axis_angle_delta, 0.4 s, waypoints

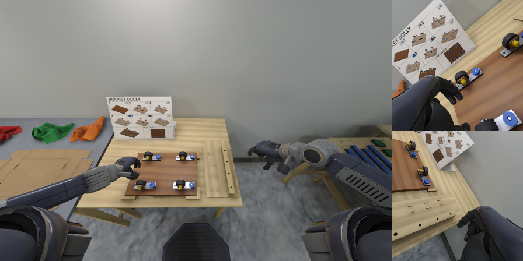R 399 -277 222, 0 0 -100, 82 57 0, 47, tips 15 5 125, 15 89 126, 6 44 74, -10 40 66, -21 39 60. L 381 301 138, 0 0 -100, -100 0 0, 42, tips 15 -18 124, 24 -75 125, 6 -76 125, -10 -40 66, -21 -40 59. Base. Head 0 49. Camera 111 0 757, 66 0 -75, 0 -100 0

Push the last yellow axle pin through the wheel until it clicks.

right position: 0.0 0.1 0.0; rotation: -0.80 0.11 -0.59 0.2; gripper: 4.6; thumb: 0.0 0.0 0.0; index: 0.0 -0.1 0.0; middle: 0.0 -0.1 0.0; ring: 0.0 0.0 0.0; little: 0.0 0.0 -0.1
left position: 0.0 0.0 0.0; gripper: 4.2; thumb: 0.0 0.0 0.0; index: 0.0 0.0 0.0; middle: 0.0 0.0 0.0; ring: 0.0 0.0 -0.1; little: 0.0 0.0 0.0
head: -0.1 -0.1
